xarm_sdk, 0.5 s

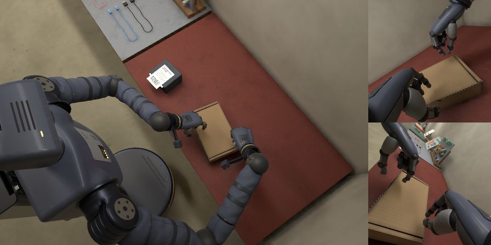R 550 -221 123, 8 15 -98, 41 89 17, 0, tips 15 38 125, 16 56 126, 6 44 74, -10 40 66, -21 39 60. L 453 -99 110, 9 -21 -97, -98 17 -13, 30, tips 16 -16 124, 15 -77 126, 6 -44 73, -10 -40 65, -21 -39 58. Base. Camera 263 -318 1115, 16 27 -95, 80 -60 -4
right.set_servo_cartesian([550.1, -220.8, 122.5, 170.0, 0.4, 155.0])
right.set_gripper_position(0)
right.move_thumb(15.0, 37.9, 124.5)
right.move_index(16.5, 56.1, 125.7)
right.move_middle(6.2, 43.9, 74.1)
right.move_ring(-9.7, 39.8, 66.3)
right.move_little(-21.4, 38.8, 59.6)
left.set_servo_cartesian([453.2, -98.6, 109.8, -172.5, -10.8, -101.1])
left.set_gripper_position(262)
left.move_thumb(15.5, -15.5, 124.3)
left.move_index(15.4, -76.7, 125.6)
left.move_middle(6.3, -43.5, 72.8)
left.move_ring(-9.9, -40.4, 64.6)
left.move_little(-21.1, -39.2, 58.1)
base.move(0.0, 0.0, 0.0)

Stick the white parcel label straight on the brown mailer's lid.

right.set_servo_cartesian([550.1, -219.7, 121.1, 170.1, 0.1, 155.0])
right.move_thumb(15.0, 37.5, 124.8)
right.move_index(16.5, 56.3, 125.8)
right.move_middle(6.1, 44.0, 74.1)
right.move_ring(-9.7, 39.8, 66.5)
right.move_little(-21.0, 38.7, 59.5)
left.set_servo_cartesian([446.1, -30.7, 104.9, -163.3, -7.9, -97.9])
left.set_gripper_position(265)
left.move_thumb(15.4, -17.0, 124.4)
left.move_index(15.3, -76.7, 125.7)
left.move_middle(6.3, -43.5, 74.8)
left.move_ring(-9.9, -40.8, 65.7)
left.move_little(-21.3, -39.5, 59.6)
